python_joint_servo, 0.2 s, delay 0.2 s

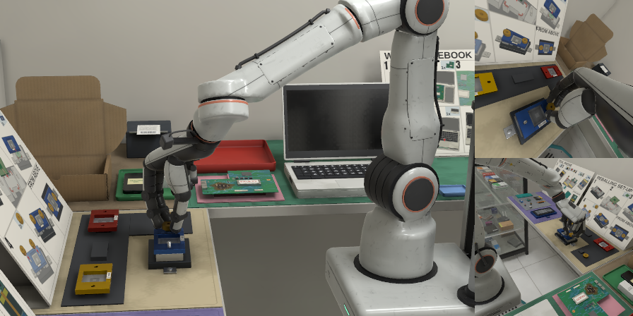R joints -16 -6 123 -61 67 75, 526 14 60, 1 1 -100, 58 -82 0, 16, tips 21 46 177, 34 84 178, 9 83 178, -14 61 79, -31 59 72. Torso joints 274. Base. Camera 550 1447 648, -10 -95 -31, -99 11 1
arm.servo_j([-0.285, -0.109, 2.153, -1.059, 1.162, 1.312])
arm.gripper.move(0.016)
arm.move_thumb(0.021, 0.046, 0.177)
arm.move_index(0.034, 0.084, 0.178)
arm.move_middle(0.009, 0.083, 0.178)
arm.move_ring(-0.014, 0.061, 0.079)
arm.move_little(-0.031, 0.059, 0.072)
torso.move(0.274)
base.move(0.000, 0.000, 0.000)

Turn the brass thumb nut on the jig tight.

arm.servo_j([-0.305, 0.197, 1.806, -1.127, 1.827, 1.660])
arm.gripper.move(0.001)
arm.move_thumb(0.022, 0.058, 0.174)
arm.move_index(0.033, 0.078, 0.176)
arm.move_middle(0.009, 0.080, 0.176)
arm.move_ring(-0.015, 0.061, 0.079)
arm.move_little(-0.030, 0.059, 0.072)
